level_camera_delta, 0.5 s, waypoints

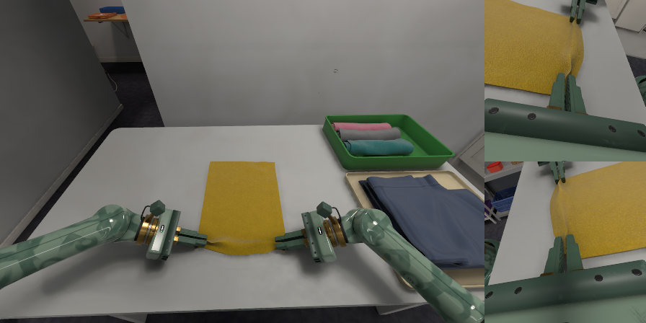R 101 505 203, -89 45 -1, 0 1 100, 6. L -108 505 210, 89 45 1, 0 1 -100, 4. Base. Head 0 45. Camera 523, 0 71 71, 100 0 0

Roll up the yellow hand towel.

R502462500505498501501 L497461497506501499496 B500500500 E499500
